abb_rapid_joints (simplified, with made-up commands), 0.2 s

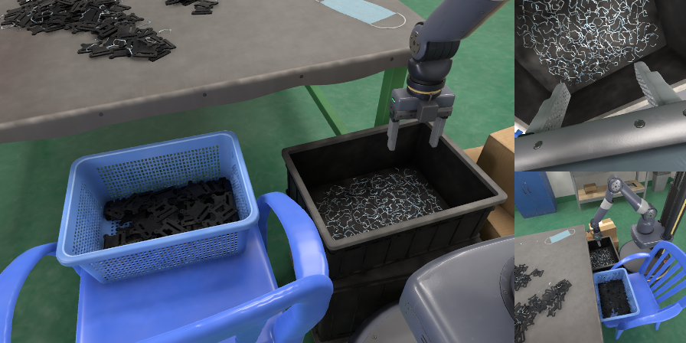R joints 6 53 91 0 42 6, 484 -47 542, -10 1 -100, -21 -98 1, 80. Torso joints 252. Camera -74 408 1117, 70 -14 -70, -25 -97 -6
MoveAbsJ [6.3,52.7,90.5,0.0,42.4,5.6], v10, fine, tool0;
g_MoveTo 79.7;
Set_torso [252.1];

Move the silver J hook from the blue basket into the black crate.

Stop;
